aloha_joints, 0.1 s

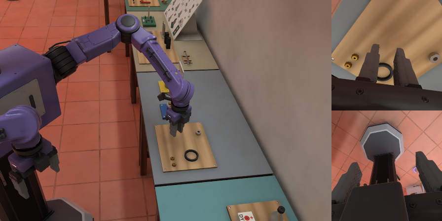R joints 144 40 61 128 101 90 -134, 342 -106 244, 0 0 -100, 0 -100 0, 94. L joints 135 70 29 100 -55 -83 29, 475 431 76, -1 1 -100, 27 96 1, 27. Torso joints 777. Camera 863 -379 956, -36 66 -65, 84 53 7
[2.348, 1.213, 0.499, 1.745, -0.959, -1.448, 0.499, 0.28, 2.508, 0.699, 1.071, 2.237, 1.759, 1.576, -2.336, 1.00, 0.777]

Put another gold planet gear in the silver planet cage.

[2.223, 0.980, 0.541, 1.680, -0.880, -1.292, 0.695, 0.28, 2.508, 0.700, 1.071, 2.237, 1.760, 1.576, -2.337, 1.00, 0.777]
